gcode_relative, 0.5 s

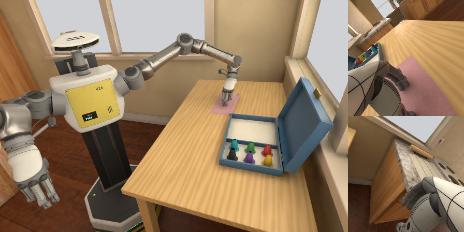R 588 -238 172, 1 0 -100, 100 0 1, 36, tips 14 24 134, 25 77 135, 7 77 135, -11 43 72. L 306 743 16, 0 0 -100, -54 84 0, 54, tips 13 -16 134, 25 -86 135, 7 -86 135, -11 -43 71. Base. Camera 1097 -106 601, -75 43 -51, 54 84 -9

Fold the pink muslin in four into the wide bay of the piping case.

T1 G91 G1 X0.0 Y0.0 Z0.0 A0.0 B0.0 C0.0 S36.4
T2 G91 G1 X0.6 Y0.0 Z0.3 A-0.1 B-0.1 C0.0 S32.1
T2 M100 (thumb) 0.7 -5.2 -0.1
T2 M100 (index) 0.1 6.1 -0.8
T2 M100 (middle) 0.0 7.4 -0.4
